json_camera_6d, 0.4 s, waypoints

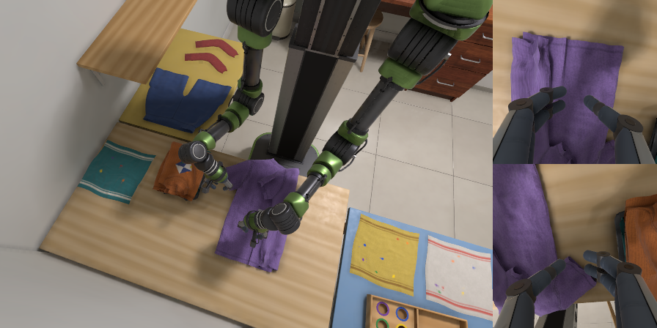R -108 91 1022, 3 47 88, -92 -33 20, 26, tips 0 -22 146, 12 21 146, -12 21 147. L 21 258 951, -13 51 85, -96 -29 3, 25, tips 0 22 146, 12 -21 147, -12 -21 147. Base. Camera 1081, 1 -40 -91
{"right": {"position": [-0.108, 0.091, 1.022], "rotation": [-0.382, 0.819, -0.428, -0.924, -0.326, 0.202], "gripper": 0.026, "thumb": [0.000, -0.022, 0.146], "index": [0.012, 0.021, 0.146], "middle": [-0.012, 0.021, 0.147]}, "left": {"position": [0.021, 0.258, 0.951], "rotation": [-0.267, 0.808, -0.526, -0.955, -0.294, 0.034], "gripper": 0.025, "thumb": [0.000, 0.022, 0.146], "index": [0.012, -0.021, 0.147], "middle": [-0.012, -0.021, 0.147]}, "base": [0.000, 0.000, 0.000]}

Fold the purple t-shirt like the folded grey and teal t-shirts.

{"right": {"position": [-0.085, 0.011, 1.086], "rotation": [-0.408, 0.833, -0.374, -0.912, -0.360, 0.194], "gripper": 0.026, "thumb": [0.000, -0.022, 0.145], "index": [0.012, 0.021, 0.147], "middle": [-0.012, 0.021, 0.147]}, "left": {"position": [-0.089, 0.295, 0.957], "rotation": [-0.284, 0.773, -0.567, -0.956, -0.275, 0.104], "gripper": 0.026, "thumb": [0.000, 0.022, 0.146], "index": [0.012, -0.021, 0.147], "middle": [-0.012, -0.021, 0.147]}, "base": [0.000, 0.000, 0.000]}
